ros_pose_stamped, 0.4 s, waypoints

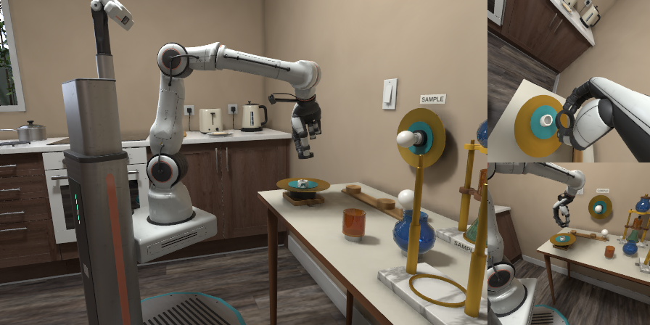R 472 -274 190, 9 -14 -99, 72 70 -4, 46, tips 21 31 176, 33 98 178, 8 100 178, -14 61 80, -31 60 72. Base. Camera -427 -929 366, 66 73 -19, 74 -68 -3
pose: {position: {x: 0.4721, y: -0.2737, z: 0.1896}, orientation: {x: 0.387, y: 0.918, z: -0.048, w: 0.067}}
gripper: {position: 0.0462}
thumb: {thumb_x: 0.0205, thumb_y: 0.0315, thumb_z: 0.1764}
index: {index_x: 0.0335, index_y: 0.0979, index_z: 0.1779}
middle: {middle_x: 0.0084, middle_y: 0.1000, middle_z: 0.1783}
ring: {ring_x: -0.0143, ring_y: 0.0608, ring_z: 0.0796}
little: {little_x: -0.0314, little_y: 0.0597, little_z: 0.0724}
base: {forward: 0.0000, left: 0.0000, turn_left: 0.000}

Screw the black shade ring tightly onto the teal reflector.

pose: {position: {x: 0.4728, y: -0.2560, z: 0.1432}, orientation: {x: 0.362, y: 0.932, z: 0.004, w: -0.001}}
gripper: {position: 0.0317}
thumb: {thumb_x: 0.0222, thumb_y: 0.0570, thumb_z: 0.1705}
index: {index_x: 0.0322, index_y: 0.0875, index_z: 0.1750}
middle: {middle_x: 0.0081, middle_y: 0.0870, middle_z: 0.1741}
ring: {ring_x: -0.0148, ring_y: 0.0607, ring_z: 0.0790}
little: {little_x: -0.0304, little_y: 0.0590, little_z: 0.0722}
base: {forward: 0.0001, left: 0.0000, turn_left: 0.000}
